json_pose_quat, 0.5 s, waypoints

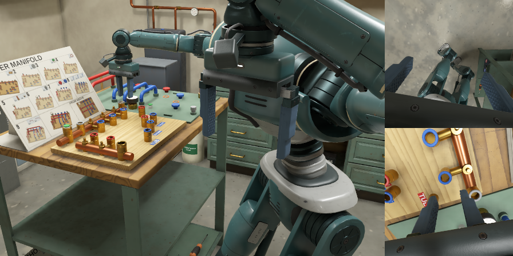R 333 -626 976, 1 1 -100, 68 -73 0, 36. L 270 309 1186, 0 0 -100, 58 -82 0, 110. Base. Camera 474 747 1399, -26 -89 -39, -96 28 0
{"right": {"position": [0.333, -0.626, 0.976], "rotation": [0.005, -0.930, -0.367, -0.007], "gripper": 0.036}, "left": {"position": [0.270, 0.309, 1.186], "rotation": [0.002, -0.953, -0.302, -0.001], "gripper": 0.110}, "base": [0.000, 0.000, 0.000]}

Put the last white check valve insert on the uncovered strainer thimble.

{"right": {"position": [0.230, -0.728, 0.958], "rotation": [0.002, -0.927, -0.374, -0.004]}, "left": {"rotation": [0.002, -0.953, -0.302, -0.002]}}
